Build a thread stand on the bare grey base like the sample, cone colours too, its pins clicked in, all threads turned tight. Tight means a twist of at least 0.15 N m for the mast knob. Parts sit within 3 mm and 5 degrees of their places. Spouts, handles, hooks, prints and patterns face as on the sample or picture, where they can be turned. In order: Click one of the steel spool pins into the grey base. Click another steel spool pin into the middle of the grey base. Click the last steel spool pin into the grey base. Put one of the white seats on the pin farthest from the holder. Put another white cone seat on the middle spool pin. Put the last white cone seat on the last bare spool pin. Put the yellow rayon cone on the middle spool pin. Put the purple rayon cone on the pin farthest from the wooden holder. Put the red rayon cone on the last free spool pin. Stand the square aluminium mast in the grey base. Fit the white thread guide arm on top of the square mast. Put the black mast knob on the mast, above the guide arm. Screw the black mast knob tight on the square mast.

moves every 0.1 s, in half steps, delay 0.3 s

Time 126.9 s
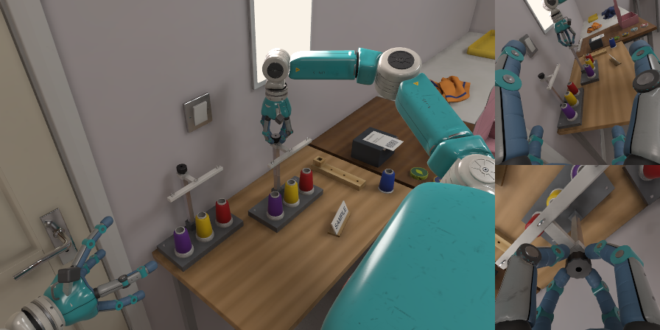C535 R515640490498600500429498570027t500480623i519500623m500521623r480500623e586589471 L443619362557512581579466449126t500573623i573500623m500427623r427500623e453663287

R500496500499608503500t500518489i471500481m500472483r529500482e500488494
R501496497499610503500t500527479i460500465m500459466r541500465
R501496497498610501500t500528477i459500462m500457462r542500461
R502494499499610503500t500526479i461500464e497486493
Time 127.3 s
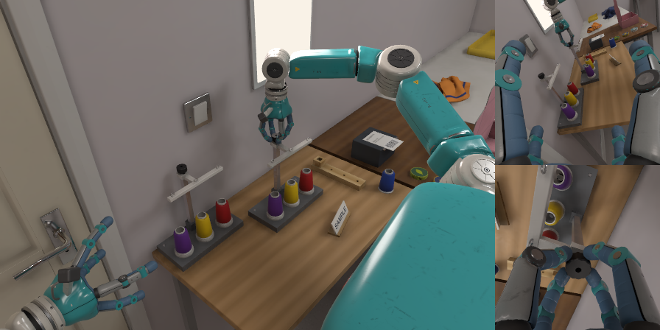C535 R515640490498600500479499598023t500483623i517500623m500520623r481500623e586587470 L443619362557512581579466449126t500573623i573500623m500427623r427500623e453663287

R502494499499612503500t500525481i462500465
R503494497497612503500r543500461
R501494497497610503500
R502494499499610503500e496482491
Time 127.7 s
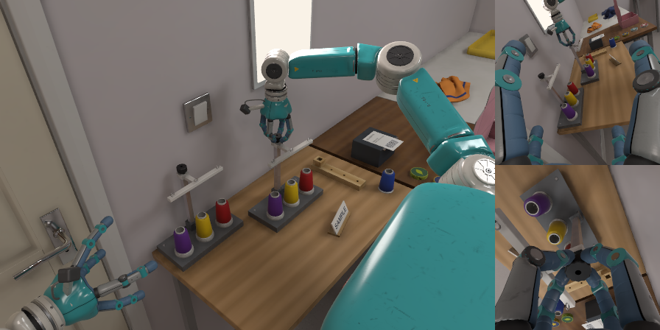C535 R515641490498600501557500582019t500486620i514500622m500519622r482500623e585585469 L443619362557512581579466449126t500573623i573500623m500427623r427500623e453663287

R501494497499612503500
R501494497499604503500
R502494499499564503500i462501466m499458462r543501460
R502492499501524502500i462501466m499458462r543501460
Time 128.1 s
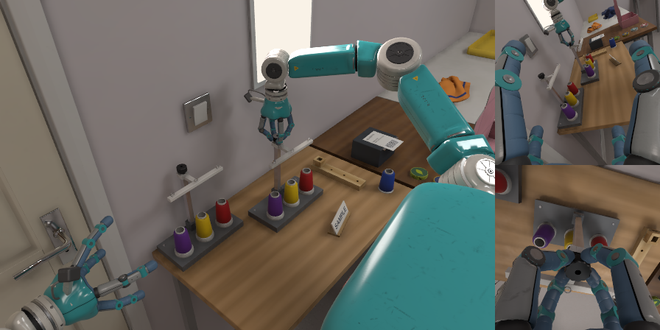C535 R515641490498600500599502514019t500486620i514500622m500519622r482500623e585582467 L443619362557512581579466449126t500573623i573500623m500427623r427500623e453663287

Ri462501466m499458462r543501460
Ri463502466m499458462r543501460
Ri463502466m499458461r542502460
Ri463502466m499458462r543502460
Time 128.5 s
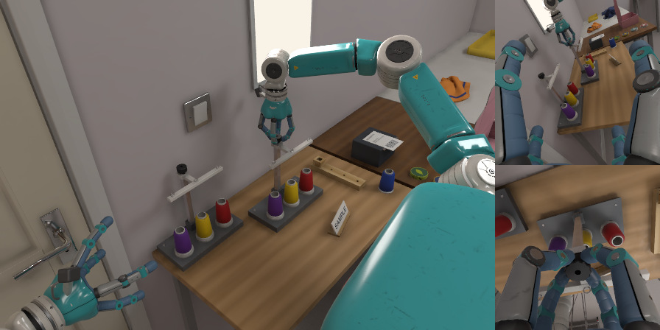C535 R515641490498600500597502475019t500486620i514500622m500519622r482500623e584580466 L443619362557512581579466449126t500573623i573500623m500427623r427500623e453663287

R501492497i463502466m498458462r543502460
R501488497i463502466m498458462r543502460
Rt499524482i463502467m498458462r543502460
Rt499524482i463502466m498458461r543502459
Rt499524482i463502467m498458461r543502460
Rt499524482i463502467m498457461r543502460
Rt500515492i476502485m498471483r529502482
R501490497500498500500t500501499i497500499m500497499r503500499
R501490497500490500500t500499500i501500500m500501500r499500500
R501492497500478500500t500498499i502500499m500502499r498500499
R504496499500458500500t500497499i503500499m500503499r498500499
R504498499502430499500r497500499
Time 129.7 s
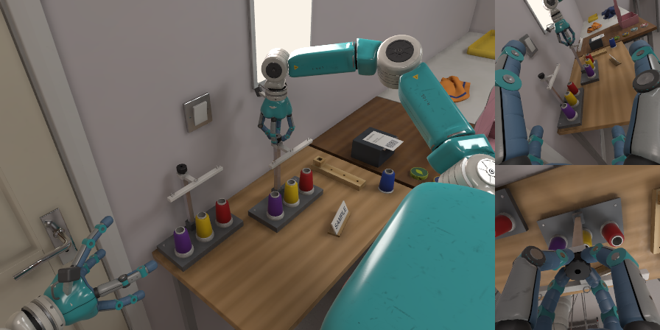C535 R515640490498600500597502476021t500485621i515500622m500520623r481500623e584580466 L443619362557512581579466449126t500573623i573500623m500427623r427500623e453663287

R504500499502410499500t500497500i503500500m500503500e504508505
R502500499502404499500t500499500m500501500
R502498499501402497500t500497501i504500500
R502498499501400497500t500496502i504500501m500500501
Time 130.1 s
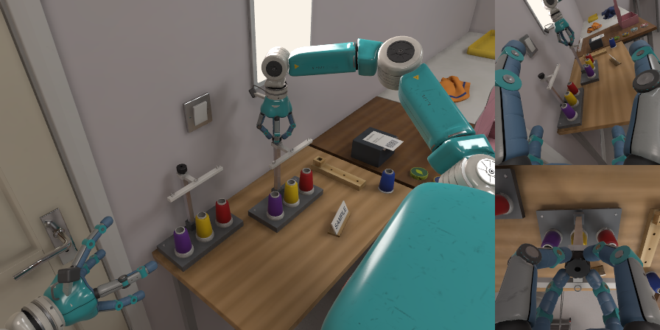C535 R515639490498600500600502508027t500482621i518500622m500523622r478500623e585581467 L443619362557512581579466449126t500573623i573500623m500427623r427500623e453663287

R502498499502402499500t500496502i504500501r499500501
R502498499502402499500t500497502i503500501e504508505
R501498497502402499500t500498501
R501496497502400499500
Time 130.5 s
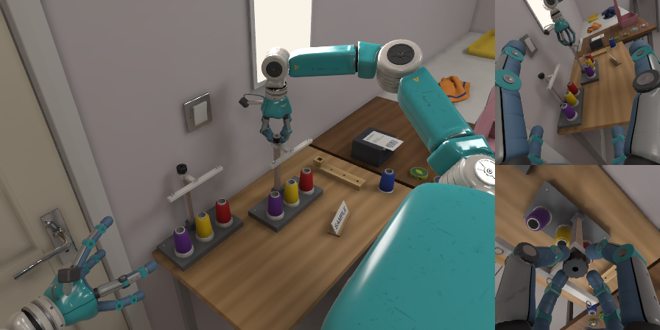C535 R515640490498600500570501572032t500479621i521500622m500524622r476500623e585584468 L443619362557512581579466449126t500573623i573500623m500427623r427500623e453663287

R502498499502400499500t500499500
R502498499502402499500i501500500m500501500
R501498497503402497500e498504501
R501496497504402499500
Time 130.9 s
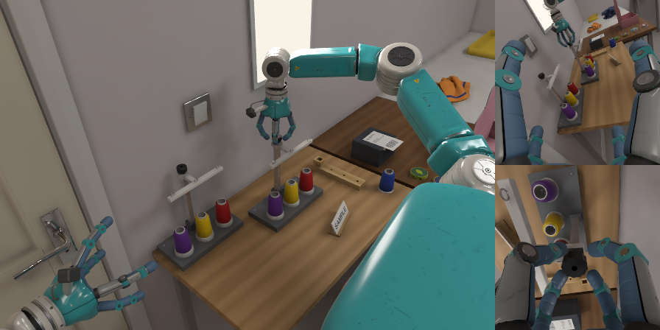C535 R515640490498600500504500600035t500476623i524500623m500524623r475500623e586586470 L443619362557512581579466449126t500573623i573500623m500427623r427500623e453663287

R501496497502420499500
R502498499500458500500
hold
R501496497500498500500
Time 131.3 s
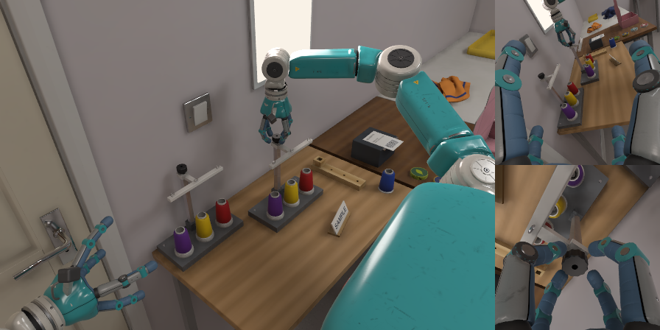C535 R515640490498600501436498577036t500475623i525500623m500525623r475500624e586588470 L443619362557512581579466449126t500573623i573500623m500427623r427500623e453663287

hold
R502496499
R502496499500502500500t500505500i496500500m500495500r506500500
R502496499500504500500
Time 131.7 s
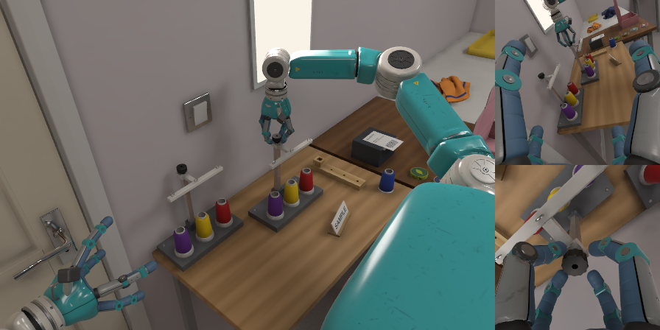C535 R515640490498600500423498564037t500475623i525500623m500525623r475500624e586589471 L443619362557512581579466449126t500573623i573500623m500427623r427500623e453663287

R502498499500506500500t500505500i496500500m500495500r506500500
R502498499500506500500t500499500i495500500m500494500r506500499
R502498499500514500500t500499500i495500500m500494500r506500500
R501496497500532500500r501500500
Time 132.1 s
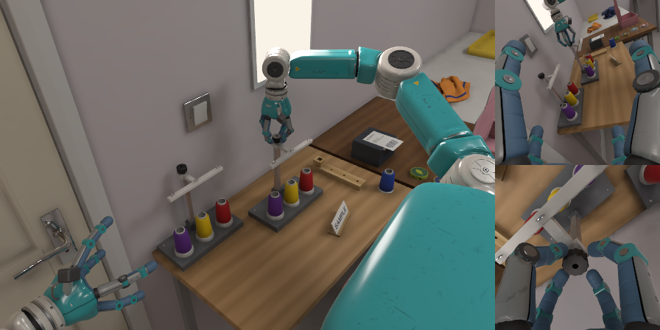C535 R515640490498600500424498565031t500478623i523500623m500523623r478500624e586588471 L443619362557512581579466449126t500573623i573500623m500427623r427500623e453663287

R501496497498556501500i501500500m500494500
R502498499498584501500i501500500r500500499e498490494
R502498499499602503500t500512494i482500491m500483490r520500490
R501496497499610503500t500525486i466500477m500468475r536500475
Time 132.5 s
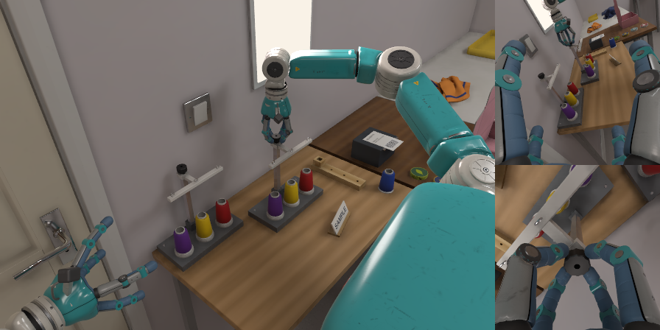C535 R515640490498600500433498574026t500478623i520500624m500517624r482500624e586588471 L443619362557512581579466449126t500573623i573500623m500427623r427500623e453663287

R502496499499612503500t500534476i457500462m500459459r543500460
R502494499499612503500m500462462r541500462e497484493
R501494497499610503500t500533476m500463465r539500464
R501494497498612501500
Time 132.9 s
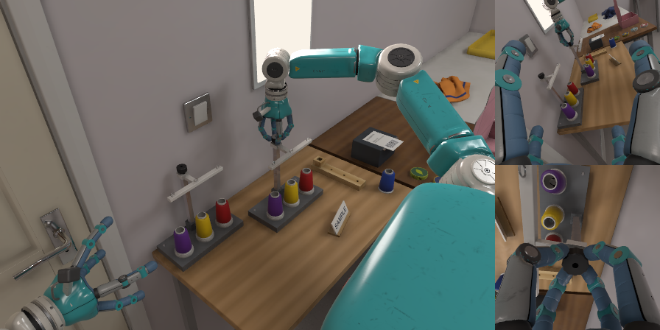C535 R515640490498600500496500600021t500479623i518500623m500513623r485500623e586586470 L443619362557512581579466449126t500573623i573500623m500427623r427500623e453663287

R502494499498612501500m500464466
R500494500499612503500e496484491
R502492499499612503500
R504492499499612503500
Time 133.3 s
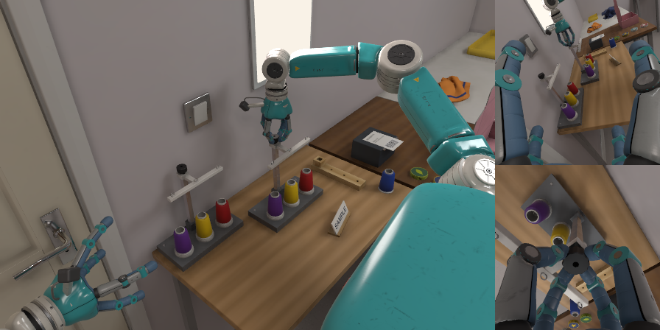C535 R515640490498600500571501571019t500479623i518500623m500512621r487500622e585584468 L443619362557512581579466449126t500573623i573500623m500427623r427500623e453663287

R501492497499590503500
R501494497498548501500i458499462m501464467r538499465
hold
hold
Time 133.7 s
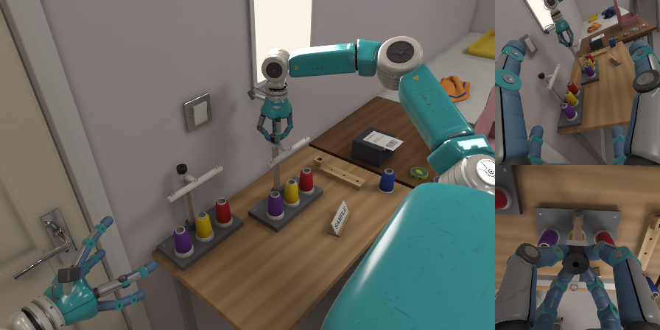C535 R515640490498600500600502496019t500479623i518500623m500512621r487500622e585581467 L443619362557512581579466449126t500573623i573500623m500427623r427500623e453663287

Ri458499462m501464467r538499465
Ri458499462m501464467r538499465
Ri458499462m501464467r538498465
Ri458498461m502464467r538498465
Ri458498461m502464467r538498465
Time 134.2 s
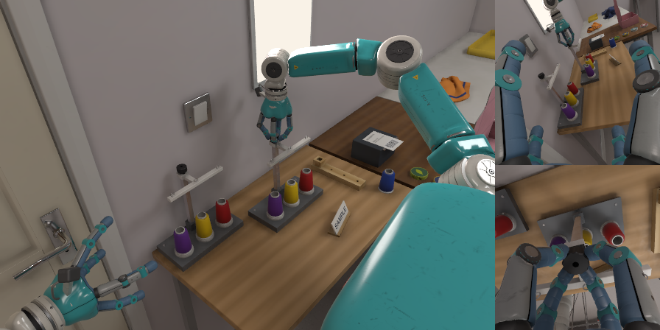C535 R515640490498600500597502475019t500479623i518500622m500512621r487500622e584581466 L443619362557512581579466449126t500573623i573500623m500427623r427500623e453663287

Ri458498461m502464467r538498465
Ri458498461m502464467r538498465
Rt500533476i458498461m502465468r538498465
Rt500520489i472498482m501477485r525498484
R501494497500496500500t500502499i497500499m500497499r503500499
R501494497500490500500t500499500i501500500m500501500r499500500
R501496497500480500500t500498500i502500500m500502500r498500500
R504498499500458500500t500497500i503500500m500503499r497500499
R504498499502430499500t500497499e503504503
R502498499502410499500t500497499i502500499
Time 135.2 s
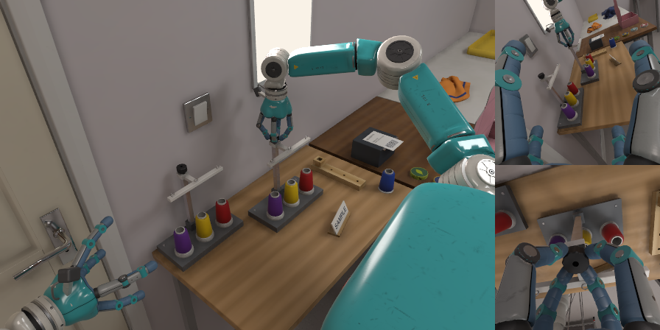C535 R515640490498600500598502480024t500477623i520500623m500514623r484500623e584581466 L443619362557512581579466449126t500573623i573500623m500427623r427500623e453663287

R499496498502402499500
R502498499502400499500t500501500m500503500r497500500
R502498499502400499500t500503500i501500500
R502498499502400499500e502508506
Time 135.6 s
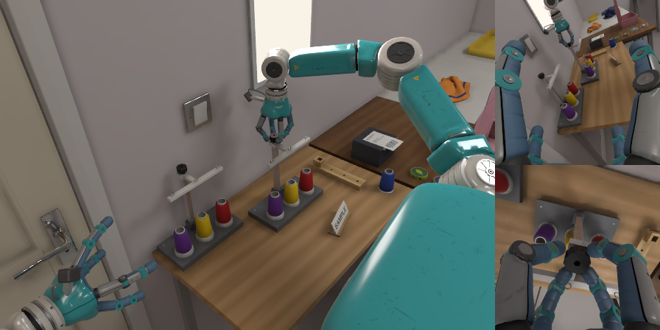C535 R515640490498600500594502534029t500474622i523500623m500516622r482500622e585582467 L443619362557512581579466449126t500573623i573500623m500427623r427500623e453663287

R502498499502402499500
R501496497502402499500
R502498499501400497500
R502498499501400497500
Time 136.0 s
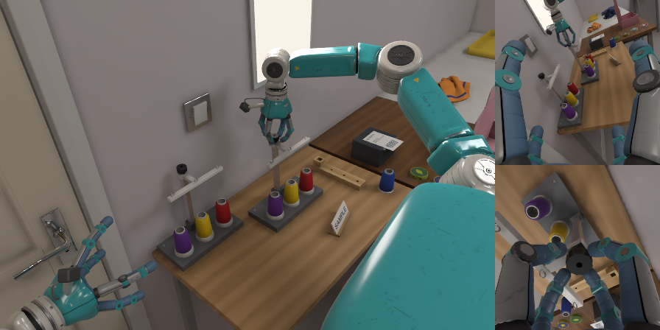C535 R515640490498600500547501588029t500476622i524500623m500518622r480500622e585585469 L443619362557512581579466449126t500573623i573500623m500427623r427500623e453663287

R501496497502400499500e501504502
R501496497502400499500
R501496497502400499500
R501498497502420499500m500499500
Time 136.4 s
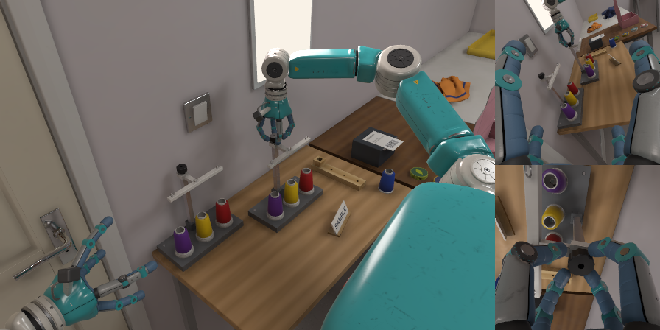C535 R515640490498600500476500597030t500476622i524500623m500519622r480500622e586587470 L443619362557512581579466449126t500573623i573500623m500427623r427500623e453663287

R502498499502458499500
hold
hold
hold
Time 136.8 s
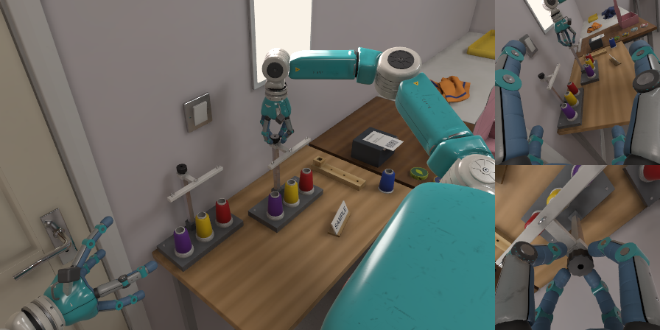C535 R515640490498600500423498564030t500476622i524500623m500519622r480500622e586589471 L443619362557512581579466449126t500573623i573500623m500427623r427500623e453663287

hold
hold
R502498499
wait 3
R501498497500502500500t500503501i496500500m500498501r503500501
R502498499500504500500
R502498499500506500500t500503501m500497501
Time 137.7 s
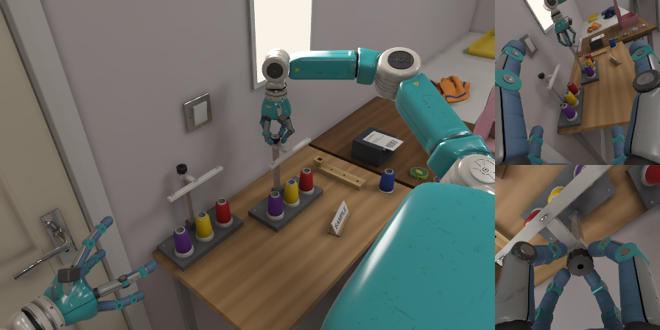C535 R515640490498600500422498563029t500476622i524500623m500519622r480500622e586589471 L443619362557512581579466449126t500573623i573500623m500427623r427500623e453663287

R502498499500510500500t500505500i501500500m500502500r505500500
R501496497498524501500t500505500r505500500
R501496497499544503500t500501500r505500500
R502496499499572503500t500505498i491500497m500491497r508500497e500488496
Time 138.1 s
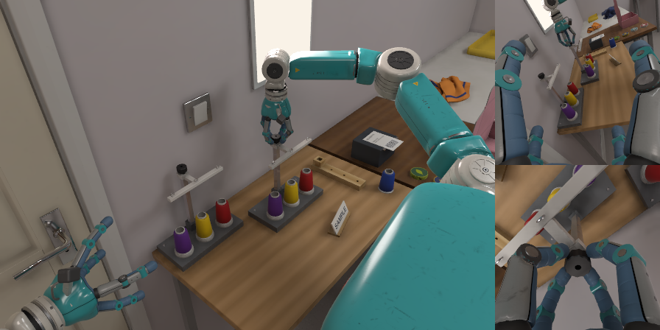C535 R515640490498600500425498566025t500479623i522500623m500518623r482500623e586589471 L443619362557512581579466449126t500573623i573500623m500427623r427500623e453663287

R502496499498598501500t500513493i477500489m500478490r518500489
R500496500498610501500t500516491i475500488m500475487r521500486
R502496499499612503500t500519489i472500484m500474484r524500483
R502496499499612503500t500521487i468500480m500471480r526500480e500486494
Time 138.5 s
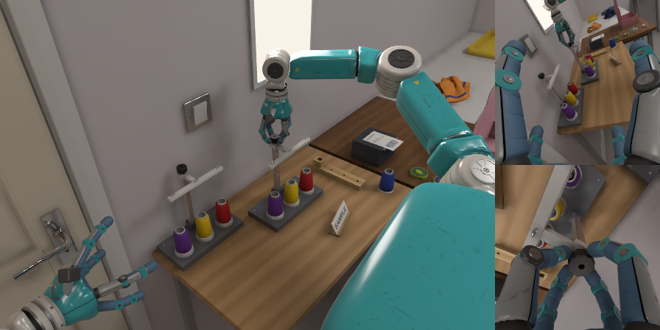C535 R515640490498600500457499590023t500482623i523500623m500518623r486500623e586588470 L443619362557512581579466449126t500573623i573500623m500427623r427500623e453663287

R502496499498612501500t500522486i466500478m500469478r527500479
R501494497498612501500i465500477
R502494499499612503500r526500480
R504494499499612503500r526500481e499484492
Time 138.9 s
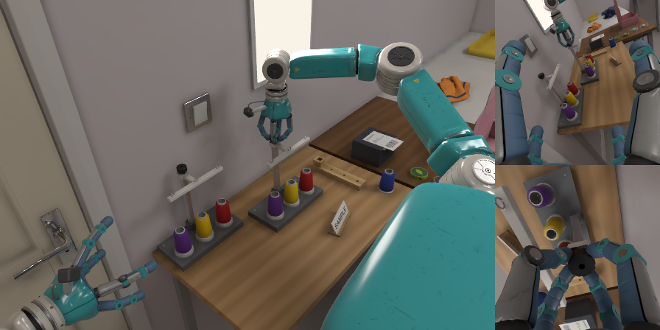C535 R515641490498600500538501593019t500484622i522500623m500516622r489500621e586586469 L443619362557512581579466449126t500573623i573500623m500427623r427500623e453663287

R504494499497612503500
R501494497496612501500
R502494499498604501500
R501494497498566501500
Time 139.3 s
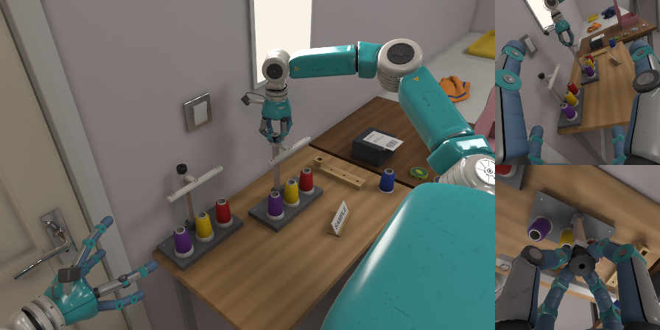C535 R515641490498600500594502535018t500484622i522500623m500516622r489500621e585583468 L443619362557512581579466449126t500573623i573500623m500427623r427500623e453663287

R501494497501526502500
hold
Ri465499476m501470478r525499481
Ri465499476m501470478r525499481
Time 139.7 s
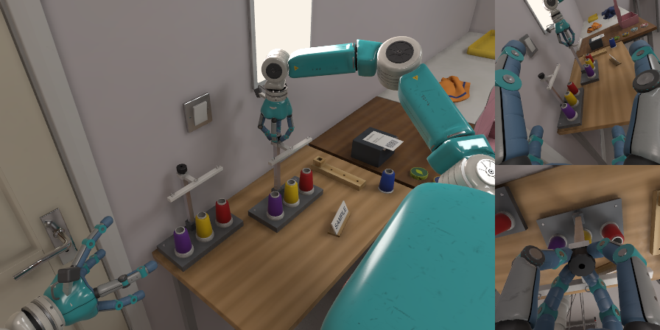C535 R515641490498600500597502476018t500484622i522500623m500516622r489500621e584581467 L443619362557512581579466449126t500573623i573500623m500427623r427500623e453663287

Ri465499476m502470478r525499481
R501492497i465499477m502470479r525499482
Ri465499477m502470479r525499482
Ri464499476m502470479r525499482
Ri464498476m502470479r525498482
Ri464498476m502470479r525498482
Ri464498476m502470479r525498482
R501492497500498500500t500511494i480499490m501483491r514499492
R501492497500496500500t500500499i499500500m500499500r501500500
R501492497500488500500t500498500i501500500m500501500r499500500e499494496
R504494499500478500500t500498500i502500500m500502500r497500500
R504496499500456500500t500497500i502500499m500503499r496500499
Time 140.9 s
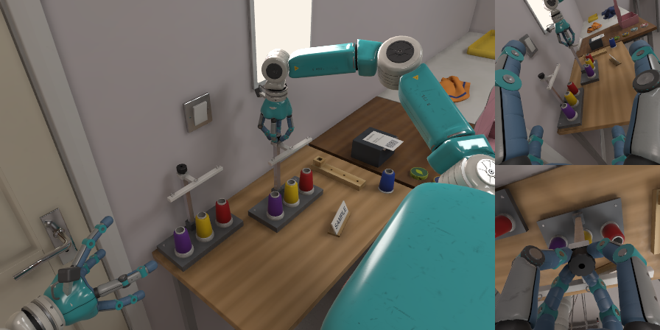C535 R515641490498600501597502476018t500484622i523500623m500516622r489500621e584581467 L443619362557512581579466449126t500573623i573500623m500427623r427500623e453663287

R502498499500426500500t500495500i503500499m500505500r490500500
R502498499501408497500i504500500m500506501r490500501
R502498499501402497500t500496501i502500500m500505501
R502498499502400499500i499500500r495500501
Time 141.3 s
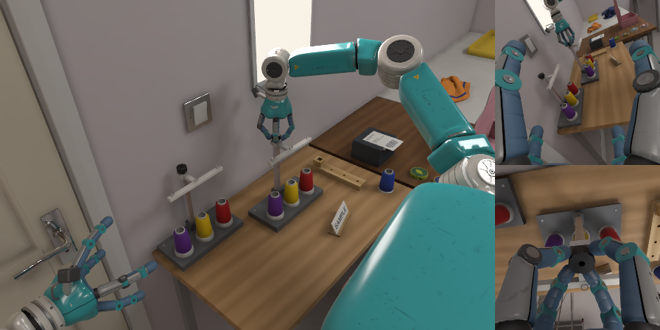C535 R515640490498600500600502494024t500481622i526500623m500518622r486500622e585581467 L443619362557512581579466449126t500573623i573500623m500427623r427500623e453663287

R502498499502400499500i496500500e506508504
R502498499502400499500
R501498497502398499500
R501498497502398499500
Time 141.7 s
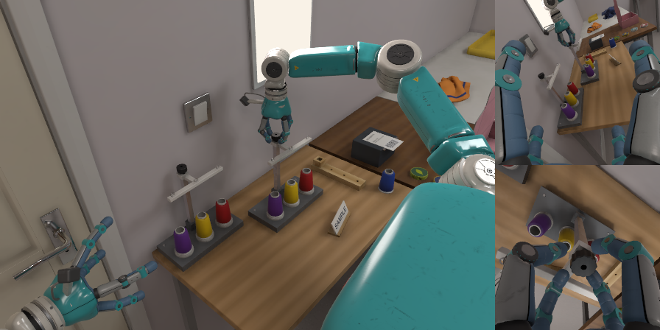C535 R515640490498600500580502560035t500476623i528500623m500524623r477500623e585584469 L443619362557512581579466449126t500573623i573500623m500427623r427500623e453663287

R502498499502400499500e501504502
R501496497502400499500
R501496497504400499500
R502498499504400499500
